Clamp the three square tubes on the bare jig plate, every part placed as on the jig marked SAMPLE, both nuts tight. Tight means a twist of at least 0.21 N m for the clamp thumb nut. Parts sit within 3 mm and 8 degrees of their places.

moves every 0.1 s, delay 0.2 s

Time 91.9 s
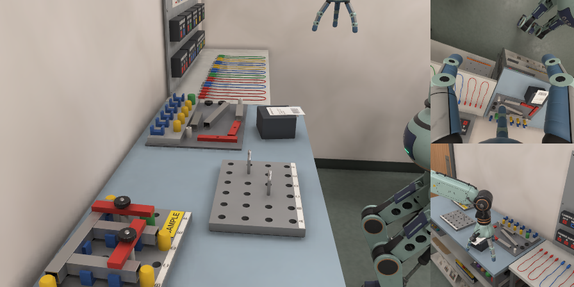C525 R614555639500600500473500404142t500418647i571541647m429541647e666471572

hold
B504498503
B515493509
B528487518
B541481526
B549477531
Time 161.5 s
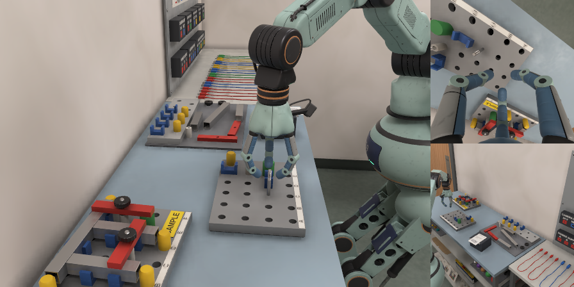C525 R528597434501600504489504401036t500474647i522513646m478513647e588511491

hold
hold
hold
hold
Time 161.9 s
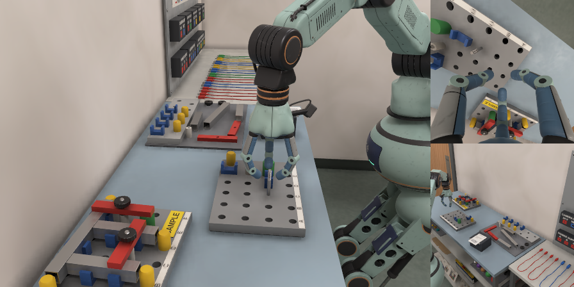C525 R528597434501600504489504401036t500474647i522513646m478513647e588511490

R498500503
R496499508
R493499514500501500500
R491499520
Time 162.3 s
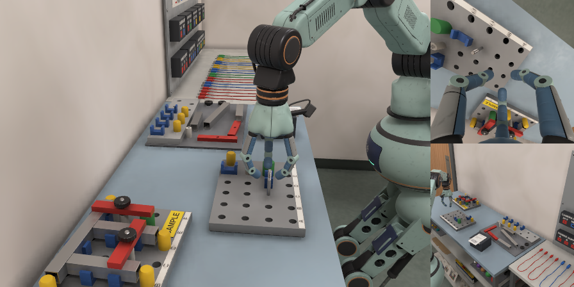C525 R528597434501600504489504401036t500474647i522513646m478513647e587511490

R486498528499501501500
R483497534499501501500
R479498542500502501500
R477498546500502501500
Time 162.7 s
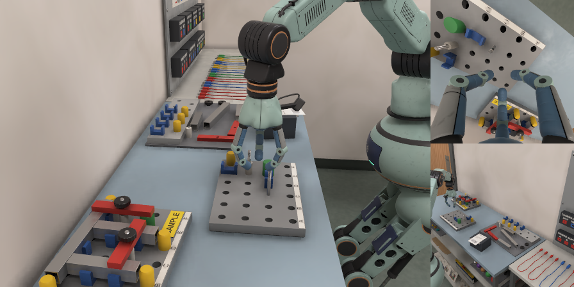C525 R523596444500600503488503401036t500474647i522513647m478513647e586508495

R477498546499502501500
R476498547499502501500
R476498547500502501500
R476499548500502501500
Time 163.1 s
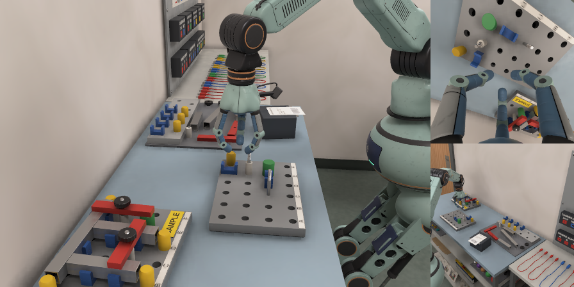C525 R513595464499600502485502401036t500474647i522513647m478513647e584504505

R476499547499502502500
R477499546499502502500
R477500547500502501500
R476501548500502501500
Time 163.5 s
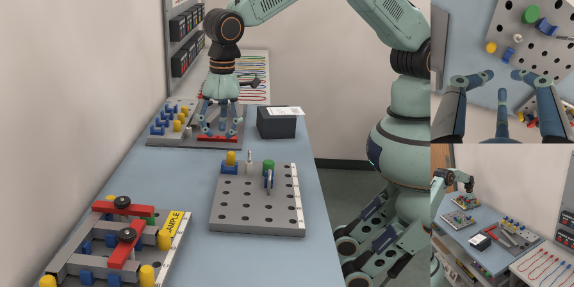C525 R503595484497600501482500402036t500474647i522513647m478513647e580503515

R476501547500502501500
R477502546499502501500
R477503547499503501500
R477503547500503502500
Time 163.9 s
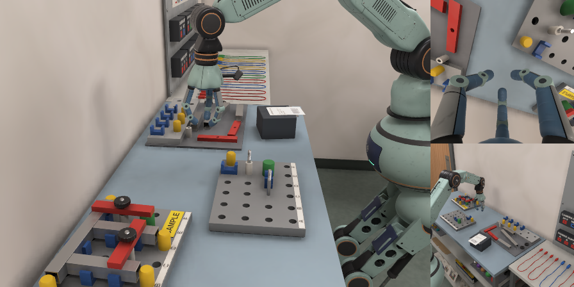C525 R493595505496600500479499402036t500474647i522513646m478513647e576505524

R476504547500502502500
R476505546499502501500
R476508547499502501500
R477510546500502502500
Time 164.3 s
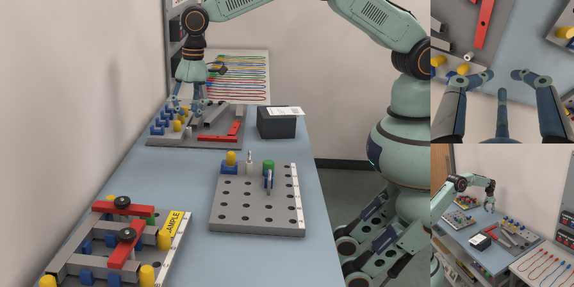C525 R483597526494600499475497403036t500474647i522513646m478513647e571510533

R480513541500502502500
R484514533
R488515524500501501500
R492515514
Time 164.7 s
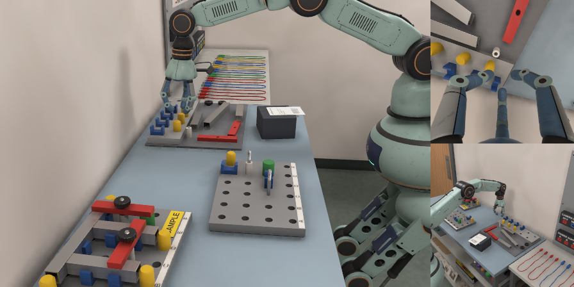C525 R473601544493600498473496404036t500474647i522513646m478513647e564521542

R496512507
R499508502
R500504500
hold
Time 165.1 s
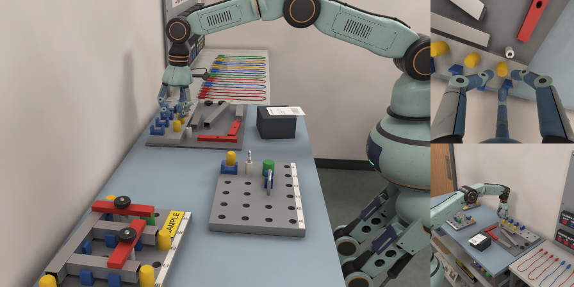C525 R471607550492600498472496404036t500474647i522513646m478513647e561529546

hold
hold
R500500500
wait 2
R500503500
R500506500499500500500
R500508500
